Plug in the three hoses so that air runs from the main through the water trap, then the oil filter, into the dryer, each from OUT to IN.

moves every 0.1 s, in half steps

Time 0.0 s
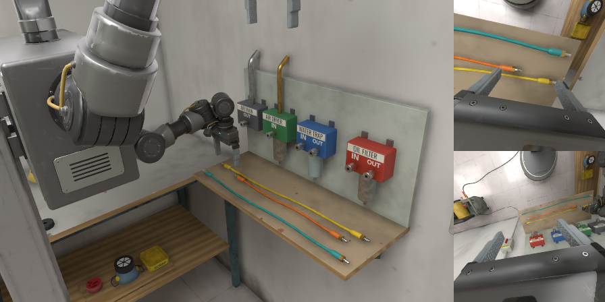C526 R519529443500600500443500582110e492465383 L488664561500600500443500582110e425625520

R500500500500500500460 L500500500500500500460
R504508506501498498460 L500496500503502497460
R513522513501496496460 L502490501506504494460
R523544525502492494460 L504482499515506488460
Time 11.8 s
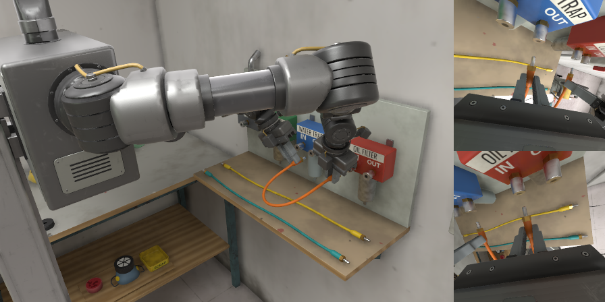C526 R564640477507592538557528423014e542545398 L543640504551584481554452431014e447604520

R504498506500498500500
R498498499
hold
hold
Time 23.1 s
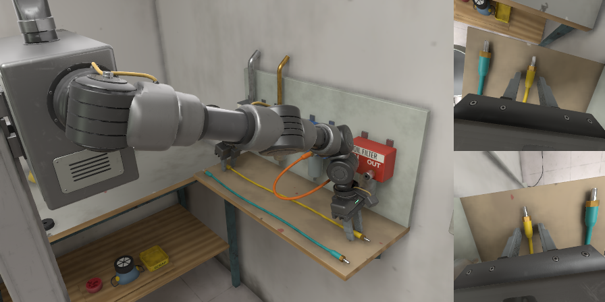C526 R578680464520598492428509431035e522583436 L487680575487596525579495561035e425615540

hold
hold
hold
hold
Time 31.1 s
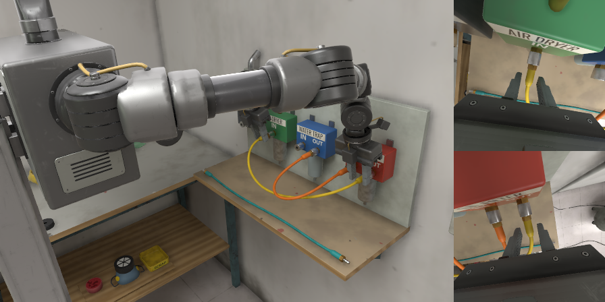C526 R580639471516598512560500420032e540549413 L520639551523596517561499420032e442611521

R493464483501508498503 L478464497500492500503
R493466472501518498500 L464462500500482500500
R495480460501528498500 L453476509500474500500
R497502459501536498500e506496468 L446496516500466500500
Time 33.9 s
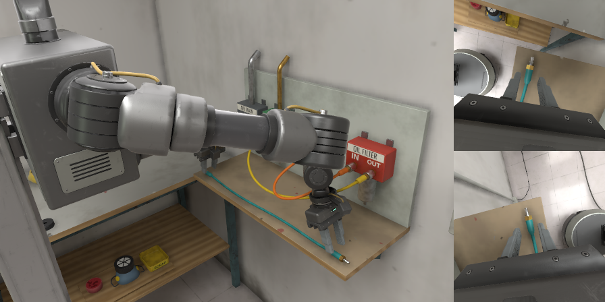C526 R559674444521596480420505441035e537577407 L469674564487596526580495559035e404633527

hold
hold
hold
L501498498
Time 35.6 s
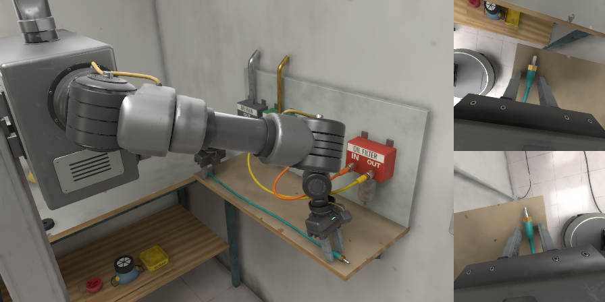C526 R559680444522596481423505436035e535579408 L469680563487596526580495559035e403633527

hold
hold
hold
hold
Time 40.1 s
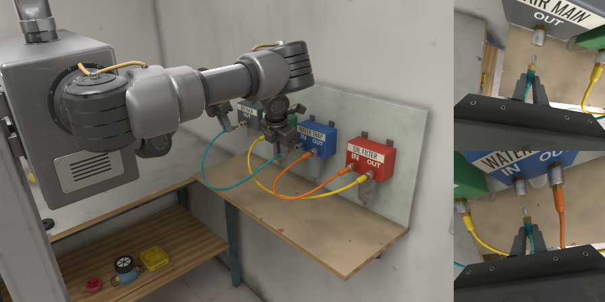C526 R534640518514595529559515421014e527551441 L491640575530595508560488421014e431621519

hold
R509500505 L506498506
R518498510 L513498511
R522498516 L520498515
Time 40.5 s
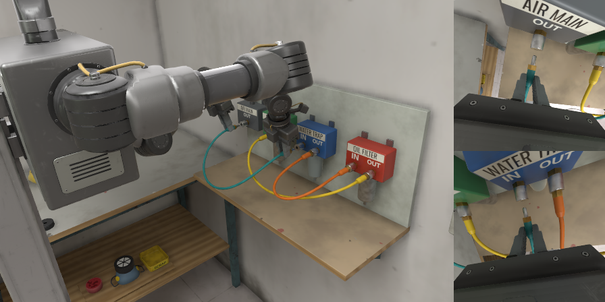C526 R536640519514595529559515421014e526551442 L492640576530595508560488421014e431620520

R521500518499500497500 L522500516
R520500515 L520500517
R517500512501500498500 L516498514
R510498508 L510498508501500498500
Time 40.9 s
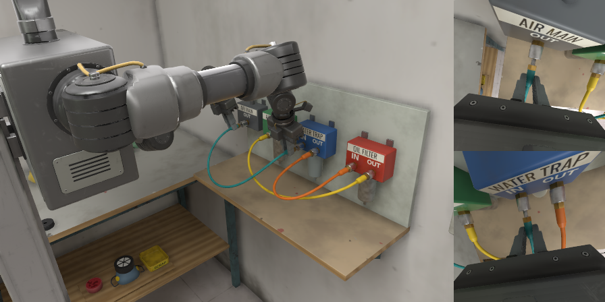C526 R539640521514595528560515421014e524552445 L496640579529595507560488421014e432618524

hold
R506498506 L508500507
hold
R508498507
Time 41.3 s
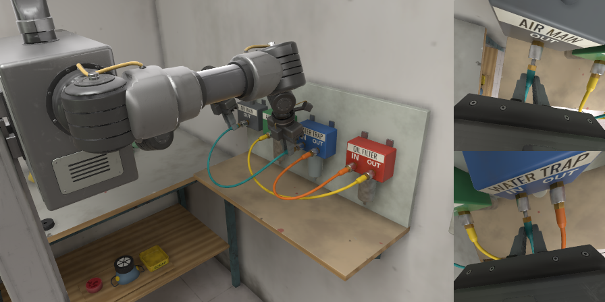C526 R539640521514595528559514421014e523552446 L496640579529595507560488421014e432618525

R520498515
R531498525503500497500
R537498529504502495500
R542498533506502494500 L508500507
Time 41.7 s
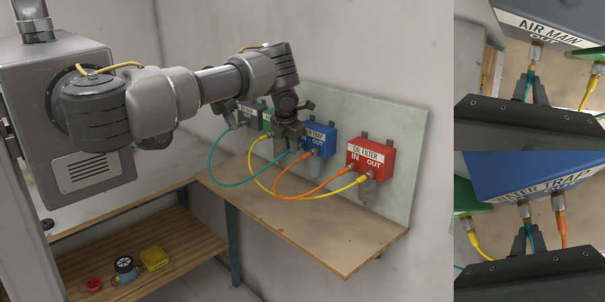C526 R542640523514595527559514421014e521553448 L496640579529595508560488421014e432618525

R542498531507502492500 L520498515
R539498528 L532498524503500497500
R526498522507502492500 L543500534504500493500e509478529
R515498511506502494500 L549500536505500491500
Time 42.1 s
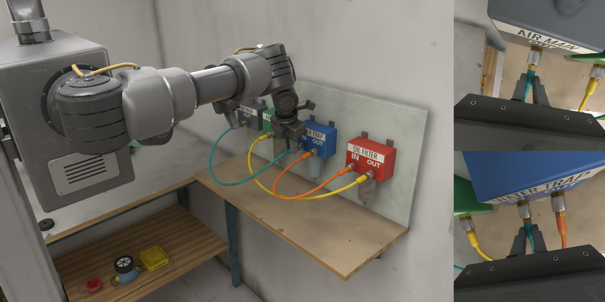C526 R542640523514595527560514421014e519554450 L498640581529595508560488421015e433615528

R511498510506500496500 L545500534
R509498511 L533500528
R504498506503500499500 L512500508504500493500
R499498502502500501500 L495500496504500495500
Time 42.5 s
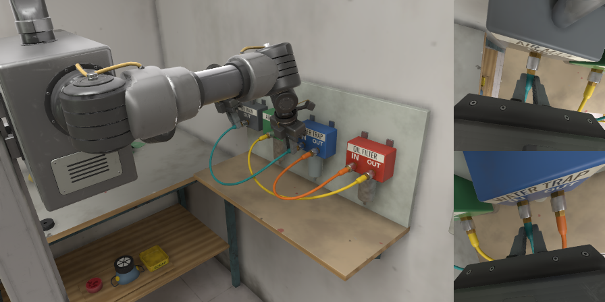C526 R542640523515595528559514421014e521553448 L499640582529595507560488421014e434613530

R500498500 L492502493
R500498500 L492500491501500498500
L492500493
hold
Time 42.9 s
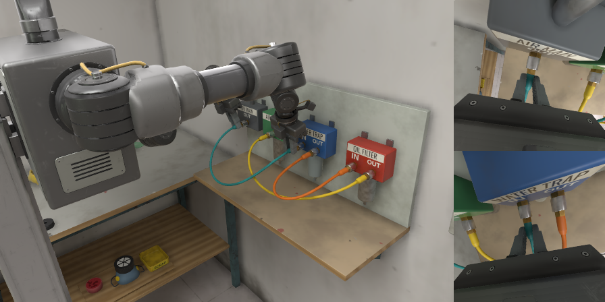C526 R542640523514595529559515421014e523552446 L499640582531595509560488421014e434615527

R500498500
hold
R498500499
hold
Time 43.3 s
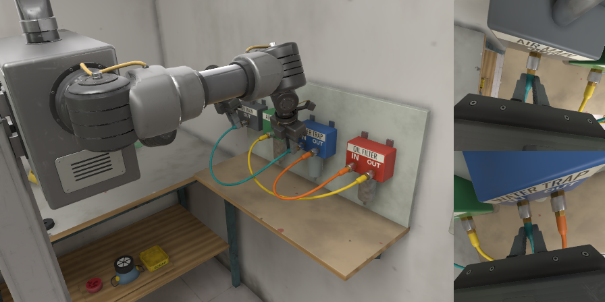C526 R542640523515595529559515421014e523552446 L499640582531595509560488421014e434615527

hold
R498500499500500500518 L492500493499500502518
hold
hold
hold
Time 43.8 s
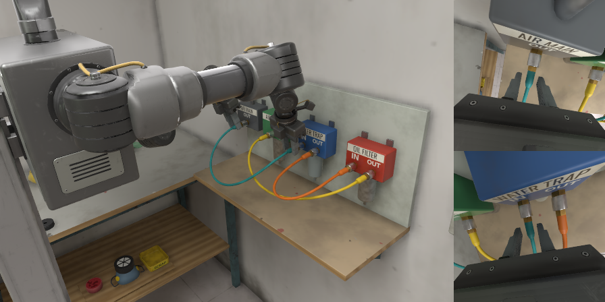C526 R541640523515595529560515421032e522552447 L498640581531595509560488421032e434616527

hold
hold
hold
hold
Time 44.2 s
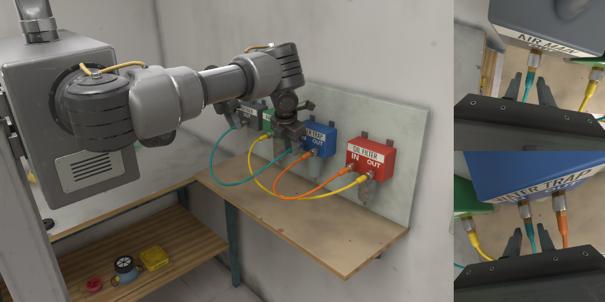C526 R542640524514595529559515421032e522552447 L498640581530595508560488421032e434616527

R497490495 L496492499501500498500
R494478492 L492480497501498496500
R491460484499500497518 L487462495504496493518
R486442474495500496500 L479442493508494488500
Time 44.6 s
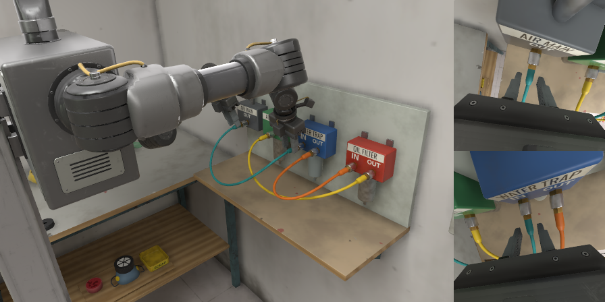C526 R541636522515595528560514421032e524549444 L497636581533594510561487421032e435616524

R478428465490500492500 L470432490511492485500
R472428457487500489500 L460432486511490485500
R473440461485500489500 L461442489509490486500
R479456470488500492500 L471456492508492490500
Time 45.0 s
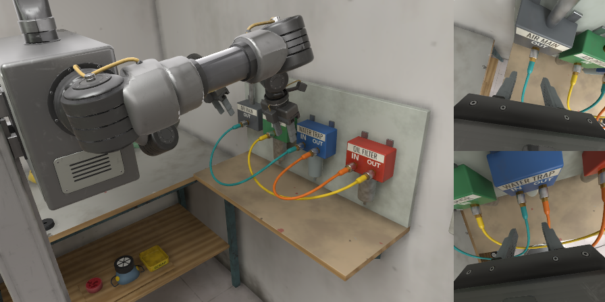C526 R536622514521595521560504420050e525538442 L490623578542589519564486424050e437617515

R487476483491500495500e490466505 L484476497504496493500
R496490492e494482504
hold
hold
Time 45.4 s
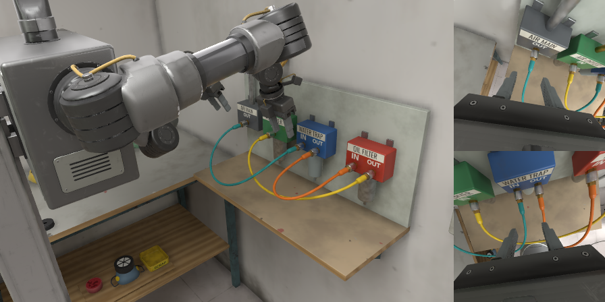C526 R534619512524596517560500420050e524534442 L488620578544587522565486425050e438617513

hold
hold
L499498497
R498498499 L499498497
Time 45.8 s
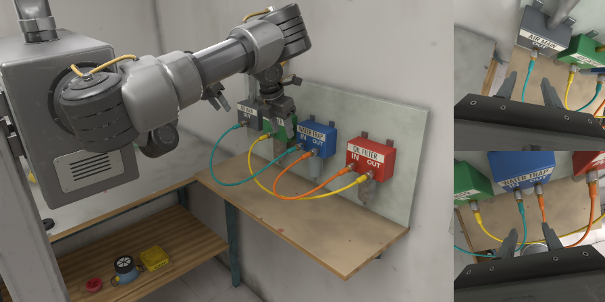C526 R534619512524596517560500420050e524534443 L488619578544587522565486425050e438617513

hold
R501498498
hold
hold
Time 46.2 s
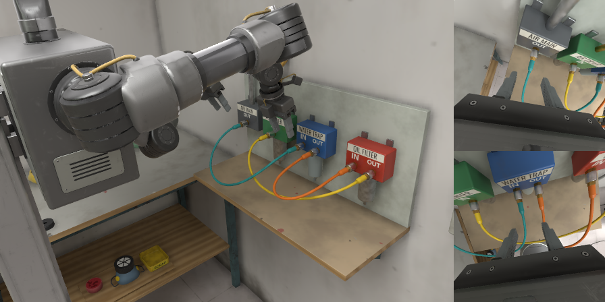C526 R534618512524596517560500420050e524534442 L488619578544587522565486425050e438617513

hold
hold
hold
hold
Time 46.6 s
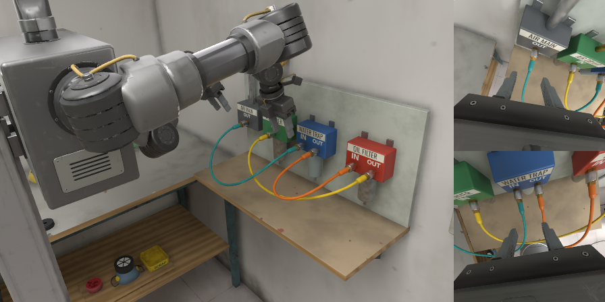C526 R534618512524596517560500420050e524534442 L488620578544587522565486425050e438617513

hold
hold
hold
hold
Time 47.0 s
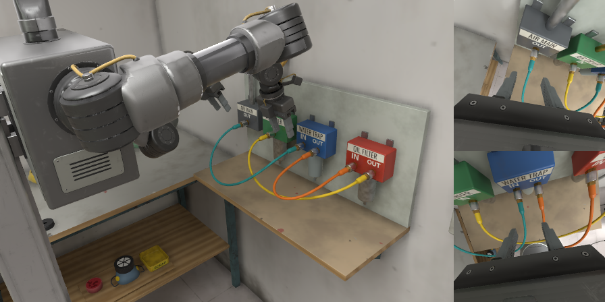C526 R534618512524596517560500420050e524534442 L488620578544587522565486425050e438617513

done
